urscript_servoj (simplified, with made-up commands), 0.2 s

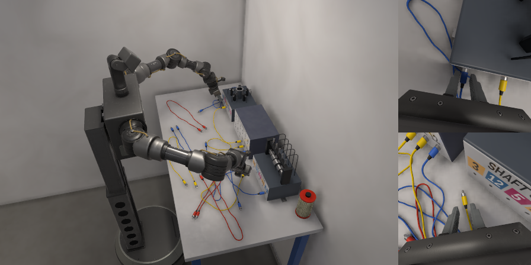R joints 89 40 -122 91 -30 -2 -90, 600 -246 56, 29 35 -89, 77 -64 0, 26. L joints 86 41 -119 59 -40 5 -66, 686 464 52, 37 -1 -93, -3 -100 0, 24. Torso joints 941. Base. Camera 146 -1315 1413, 15 73 -67, 97 -24 -4
right: servoj([1.5452, 0.6984, -2.1257, 1.5955, -0.5266, -0.0356, -1.5724])
right: rq_move(195)
left: servoj([1.4932, 0.7146, -2.0787, 1.0309, -0.6978, 0.0814, -1.1587])
left: rq_move(199)
set_torso([0.941])
set_base([0.000, 0.000, 0.0000])

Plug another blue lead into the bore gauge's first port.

right: servoj([1.4981, 0.6439, -2.1156, 1.5257, -0.5072, -0.0419, -1.5616])
left: servoj([1.5235, 0.7457, -2.0749, 1.0906, -0.7218, 0.0627, -1.1516])
left: rq_move(195)
set_base([0.000, 0.000, 0.0005])
